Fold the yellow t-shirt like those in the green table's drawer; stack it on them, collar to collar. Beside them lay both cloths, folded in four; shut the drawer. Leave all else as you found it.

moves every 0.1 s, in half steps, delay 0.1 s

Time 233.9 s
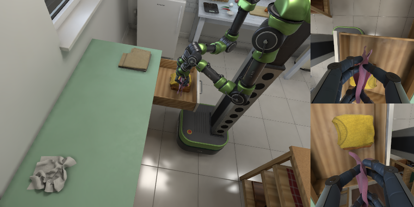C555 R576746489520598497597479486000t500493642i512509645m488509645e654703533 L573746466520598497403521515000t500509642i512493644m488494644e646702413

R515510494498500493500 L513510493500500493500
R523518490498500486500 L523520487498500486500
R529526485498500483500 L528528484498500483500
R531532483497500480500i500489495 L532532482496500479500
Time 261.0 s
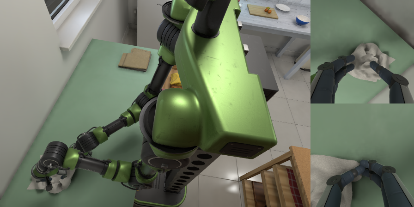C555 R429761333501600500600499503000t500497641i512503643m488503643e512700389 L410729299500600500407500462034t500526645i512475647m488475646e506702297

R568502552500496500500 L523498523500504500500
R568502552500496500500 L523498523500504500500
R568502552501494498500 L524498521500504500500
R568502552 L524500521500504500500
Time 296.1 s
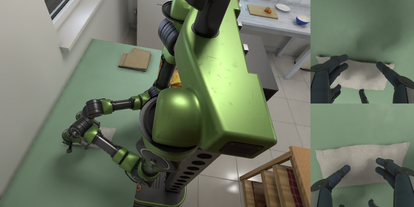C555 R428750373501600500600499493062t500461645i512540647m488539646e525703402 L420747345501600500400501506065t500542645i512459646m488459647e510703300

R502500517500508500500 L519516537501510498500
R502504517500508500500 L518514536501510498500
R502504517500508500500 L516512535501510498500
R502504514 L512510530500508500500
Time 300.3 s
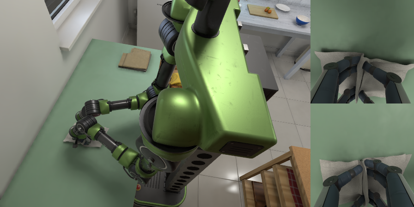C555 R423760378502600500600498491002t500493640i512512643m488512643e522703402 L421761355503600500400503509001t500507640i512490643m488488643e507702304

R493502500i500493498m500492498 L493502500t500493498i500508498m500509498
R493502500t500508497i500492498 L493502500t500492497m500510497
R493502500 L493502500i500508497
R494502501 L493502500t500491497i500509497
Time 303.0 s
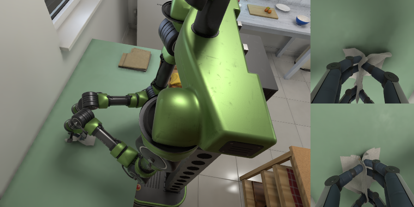C555 R422740378500600500599500487000t500493642i512511645m488510644e521702401 L419741355500600501401500513000t500505642i512491645m488491645e506702304

R521448499501502496500 L519448495498502496500
R528452499499502494500 L525450494498502493500
R534452498499500492500 L530452493498500493500
R538456496499500492500 L535456491499500492500
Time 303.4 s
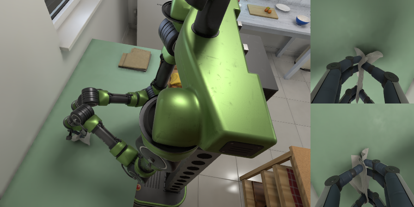C555 R425732378502600500599498486000t500493642i512511645m488510644e520702401 L422732355502600500401502514000t500505642i512491645m488491645e506702304

R538460496500500493500 L536460492499500492500
R534466498500500493500 L533466493
R528474499 L526474495
R520482500 L519482495498500496500
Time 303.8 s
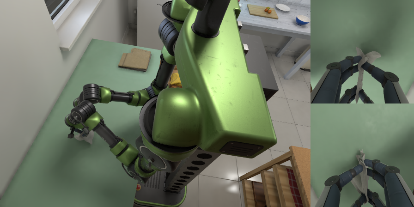C555 R431726377506600499599494486000t500493642i512511645m488510644e521702401 L428726354506600500401506514000t500505642i512491645m488491645e507702304

hold
hold
hold
L500498497500500500500
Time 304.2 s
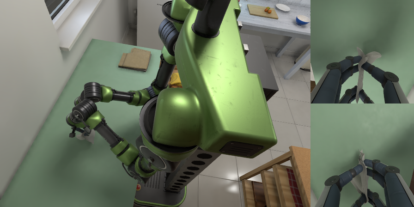C555 R432725377507600499599493486000t500493642i512511645m488510644e521702401 L429725354507600499401507514000t500505642i512491645m488491645e506702304

hold
hold
hold
hold
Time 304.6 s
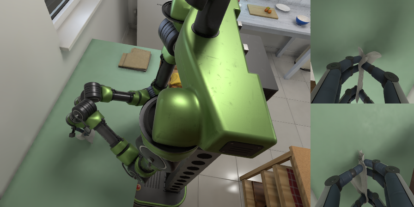C555 R432725377507600499599493486000t500493642i512511645m488510644e521702401 L429725354507600499401507515000t500505642i512491645m488491645e506702304

hold
hold
B498498500
L502500497 B492493500
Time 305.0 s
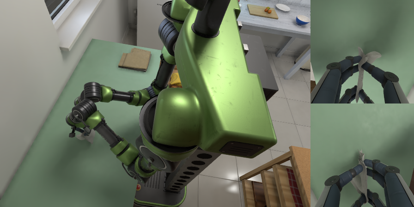C555 R432725377507600499599493486000t500493642i512511645m488510644e521702401 L429725354507600499401507515000t500505642i512491645m488491645e507702305

B484485500
B476478499
B469471499
B463465499
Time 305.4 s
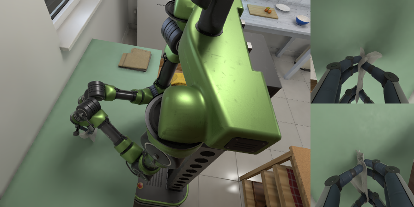C555 R440725382507600499599493486000t500493642i512511645m488510644e531702408 L437725359507600500401507515000t500505642i512491645m488491645e517702311

B458460499
B453457499
B450454499
B448452499
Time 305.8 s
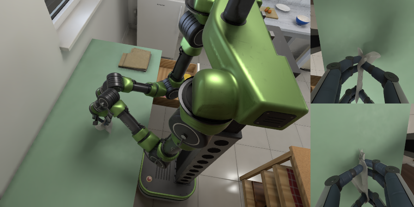C555 R460725397507600499599493485000t500493642i512511645m488510644e552702423 L457725374507600499401507515000t500505642i512491645m488491645e537702326

B448451499
B449452499
B451453499
B453456499
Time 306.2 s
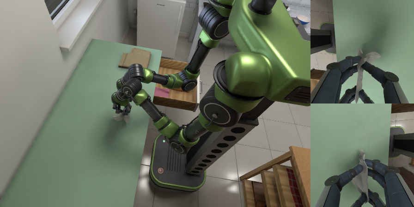C555 R485725415506600499599493485000t500493642i512511645m488510644e576702440 L481725391507600499401507515000t500505642i512491645m488491645e561702344

B457461499
B463466499
B470472499
B477478499
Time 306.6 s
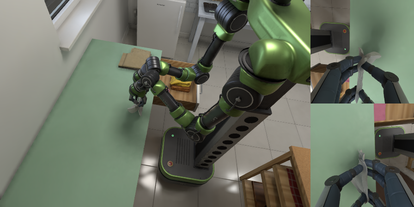C555 R504724429506600499599494485000t500493642i512511645m488510644e593702453 L500725405507600499401507515000t500505642i512491645m488491645e578702356

B484485500
B492492500
B496495500
B493490500
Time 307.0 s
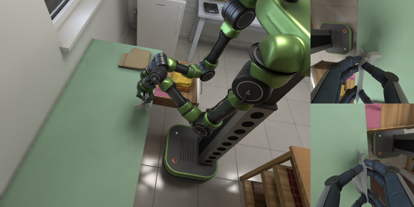C555 R510724433506600499599494485000t500493642i512511645m488510644e599702456 L507725410507600499401507516000t500505642i512491645m488491645e583702360

B486479500
B479467500
Rt500510495 B473458500
B468451501
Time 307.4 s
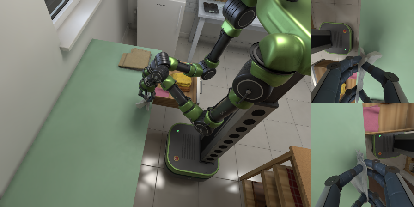C555 R517725440507600500599493485000t500493642i512511645m488510644e608702467 L513725417507600500401507516000t500505642i512491645m488491645e593702370

B464446501
B463444501
B463443500
B464445500
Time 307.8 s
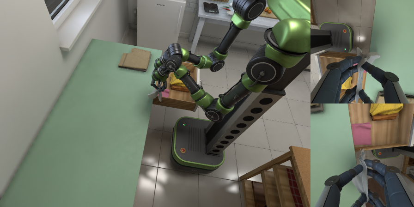C555 R535725461507600499599493485000t500493642i512511645m488510644e626702487 L532725438507600499401507515000t500505642i512491645m488491645e611702391

B466448500
B469453501
B474460501
L498500493 B479469500
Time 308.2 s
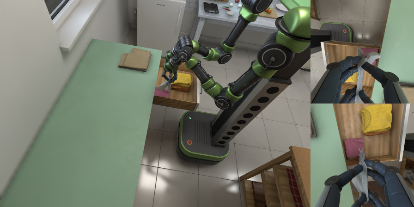C555 R552725481506600499599493485000t500493642i512511645m488510644e641702505 L548725457507600499401507515000t500505642i512491645m488491645e626702409

B486479500
R498500496501500498500 B493489500
hold
hold
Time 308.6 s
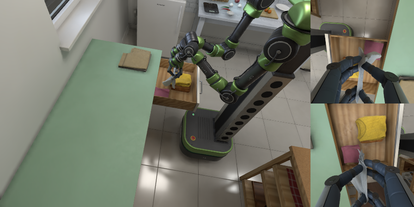C555 R558724487506600499599493485000t500493642i512511645m488510644e646702510 L554725464507600499401507515000t500505642i512491645m488491645e631702414

hold
hold
hold
hold
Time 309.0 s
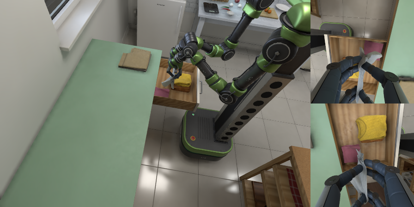C555 R557725486507600499599493485000t500493642i512511645m488510644e645702510 L553725463507600499401507515000t500505642i512491645m488491645e631702414

hold
hold
hold
R501498498 L501498498
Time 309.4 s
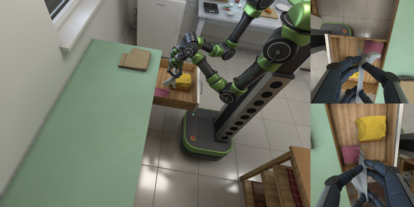C555 R557725487507600499599493485000t500493642i512511645m488510644e646702510 L554725464507600499401507515000t500505642i512491645m488491645e631702414

R503498500 L503498500
hold
hold
hold
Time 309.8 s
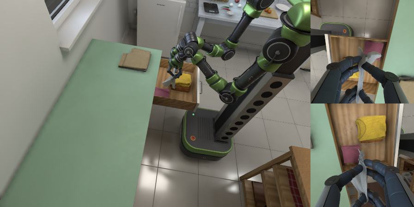C555 R557724487507600499599493485000t500493641i512511645m488510644e645702510 L554725464507600499401507515000t500505642i512491645m488491645e631702414

hold
hold
hold
hold
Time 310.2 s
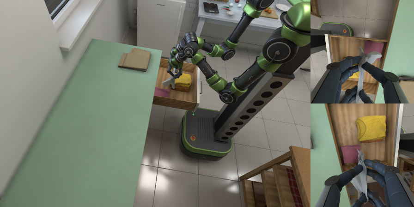C555 R557724487507600499599493485000t500493641i512511645m488510644e645702510 L554725464507600499401507515000t500505642i512491645m488491645e631702414

hold
R503508500500500503500 L501508498500500503500
R503520500500500507500 L501518498502500507500
R504536501501500511500 L502534497501500511500
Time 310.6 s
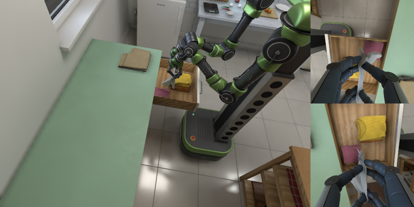C555 R557725487506600499599494485000t500493641i512511645m488510644e646702511 L554725464507600499401507515000t500505642i512491645m488491645e631702413

R504546501502500517500 L502546497502500517500
R503554500504500518500 L504556498503500520500
R503558500504500521500 L504558498504500521500
R503560500504500521500 L502560497504498521500
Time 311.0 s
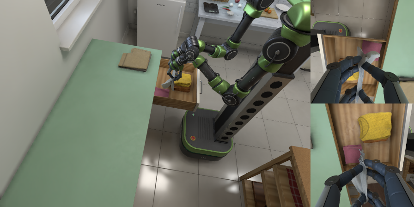C555 R557732487498600500599502485000t500493642i512511645m488510644e653703513 L554732464498600501401498515000t500505642i512491645m488491645e638703409

R503560500504498521500 L502560497503498520500
R503560500503498520500 L502560497501500521500
R504560501501498521500 L502560497501500521500
R504560501501500521500 L502560497503500522500
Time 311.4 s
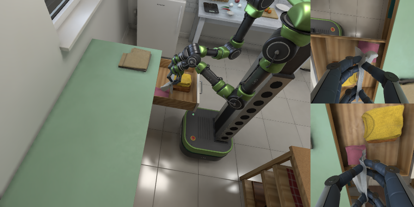C555 R557742486488599502598512486000t500493642i512511645m488510644e660703516 L554742463487599502402487515000t500505642i512491645m488491645e643703404

R504560501503500522500 L502560497503500522500
R503562500503500522500 L504562498503500522500
R502564501503500522500 L501564498503500522500
R502566501503500522500 L501564498503500522500
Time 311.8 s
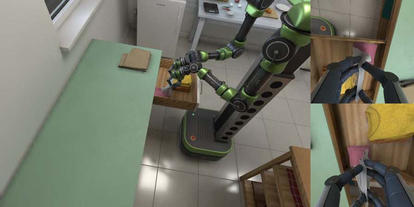C555 R557751486476597503596524486000t500493642i512511645m488510644e666703519 L554751463476597503404476514000t500505642i512491645m488491645e648703400

R502566501503500522500 L501564498503500522500
R504564501504500521500 L501564498503500522500
R504562501504500521500 L501562498504500521500
R504558501504500521500 L504558498504500521500
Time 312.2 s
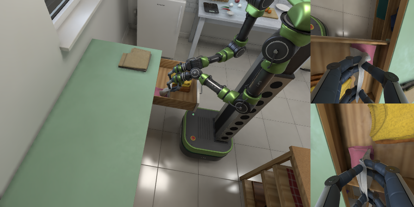C555 R556761486465594505593535486000t500493642i512511645m488510644e668702520 L553761463465593505408464513000t500505642i512491645m488491645e649703398

R507552500503498520500 L507552498504500518500
R518542499 L518542496
R531532496499498504500 L530532493500500503500
R546524495500500497500 L546524493500500497500
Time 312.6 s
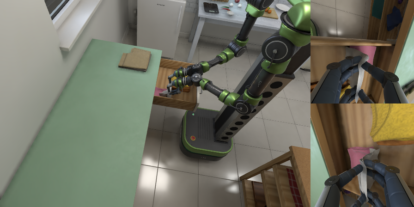C555 R557769486457590506589544487000t500493642i512511645m488510644e670702522 L554769463457590506411456513000t500505642i512491645m488491645e650702396

R556520493499500494500 L556520490499500494500
R560516494500500493500 L560516491499500494500
R562518492499500492500 L561518489498500493500
R560520494499500489500 L559520489499500489500
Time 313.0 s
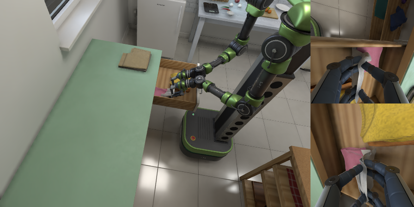C555 R566772485459591506590541487000t500493642i512511645m488510644e673701525 L562772462459591506410458513000t500505642i512491645m488491645e652702392

R558524494498500486500 L556524490497500485500
R553526493499500482500 L553526490497500480500
R550528493499500479500 L549528492496500479500
R548530494497500478500 L547530491497500478500
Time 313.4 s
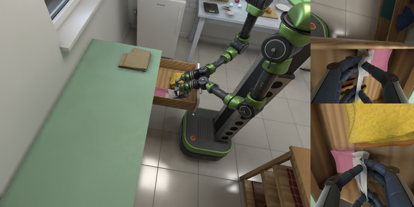C555 R574776484466594505593534487000t500493642i512511645m488510644e674701528 L571776461466594505407466513000t500505642i512491645m488491645e653701389

R546532495497500478500 L546532493497500478500
R544532496497500478500 L543532493497500478500
R541532496497500478500 L540532493497500478500
R535530497496500479500 L535532494496500479500
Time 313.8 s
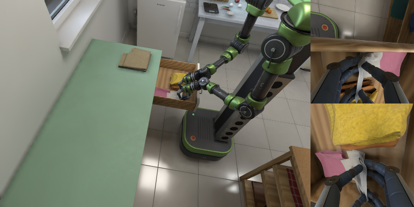C555 R582781483477597503596523486000t500493642i512511645m488510644e675700528 L578781460477597503404477514000t500505642i512491645m488491645e653701389

R530528498497500480500 L529528495497500480500
R524524498498500483500 L524524495497500485500
R518518499 L516518495499500489500
R511512499499500492500 L511512496499500492500
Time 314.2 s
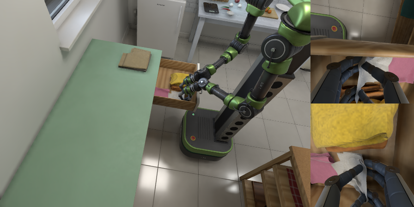C555 R586785482487599502598513486000t500493641i512511645m488510645e674701528 L583785459487599502402487514000t500505642i512491645m488491645e653701390

hold
hold
Rm500490496
hold
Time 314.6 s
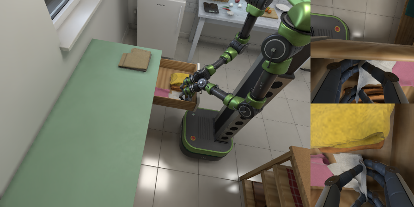C555 R587787482490599501598510486000t500493641i512511645m488510645e674701527 L584787459490599502402490514000t500505642i512491645m488491645e653701390

hold
R506502502 L503502500
R509506502500500497500 L508506499500500497500
R514512501499500494500 L514510498499500494500
R520514500499500492500 L518514496498500493500
R520516500499500492500 L520516497499500492500
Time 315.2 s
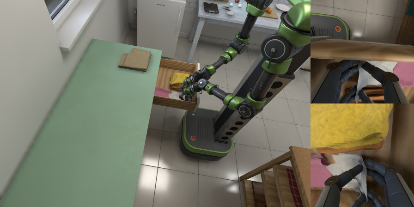C555 R588788482491600501599509486000t500493641i512511645m488510645e674701527 L585788459491600502401491514000t500505642i512491645m488491645e653701390

R520516500499500492500 L520516497499500492500
R517514501 L517512498
R513510500499500494500t500510496 L511508499498500496500
Rt500503498i500496498m500496498 L507506498t500497498i500505498m500504498
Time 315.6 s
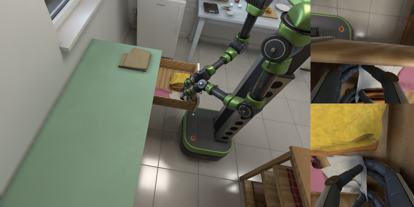C555 R591790482495600500599505486000t500494641i512511645m488510645e674701527 L588790459495600501401495514000t500505642i512491645m488491645e653701390

Rt500490503i500507501m500507501 Lt500511502i500492500m500492500
R500500503t500481504i500514502m500515502 L498502499t500520503i500484501m500484501
R499500502t500479504i500515502m500516502 Lt500522504i500482502m500482502
R497500500t500486502 Lt500514502i500487501m500487501
